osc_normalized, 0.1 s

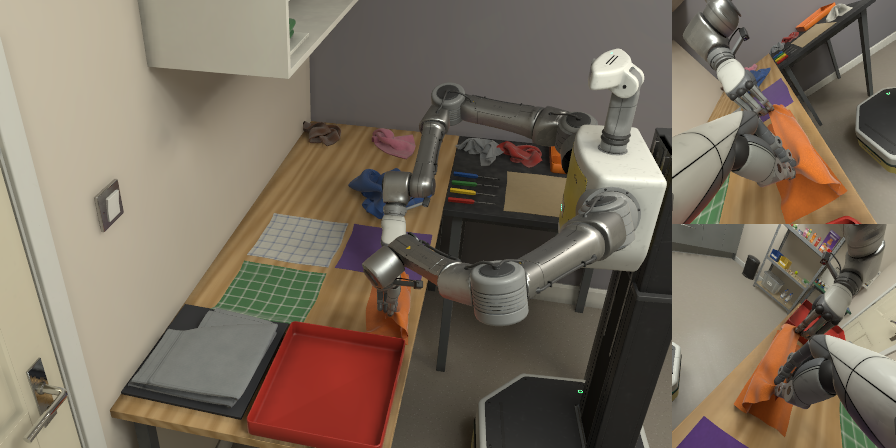R 562 20 80, 0 0 -100, 1 100 0, 0, tips 19 51 133, 25 63 135, 6 58 135, -11 56 131. L 563 205 80, -1 -1 -100, 0 100 -1, 0, tips 17 -42 136, 25 -53 135, 5 -50 135, -11 -52 132. Base. Camera 493 1594 1195, 13 -84 -53, -99 -15 0

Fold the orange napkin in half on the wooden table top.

[0.038, -0.004, -0.031, 0.000, 0.000, 0.000, 1.00, 0.000, 0.000, 0.000, 0.000, 0.000, 0.000, 0.000, 0.000, 0.000, 0.000, 0.000, 0.000, 0.034, 0.002, -0.034, 0.000, 0.000, 0.000, 0.99, 0.000, 0.000, 0.000, 0.000, 0.000, 0.000, 0.000, 0.000, 0.000, 0.000, 0.000, 0.000, 0.000, 0.000, 0.000]
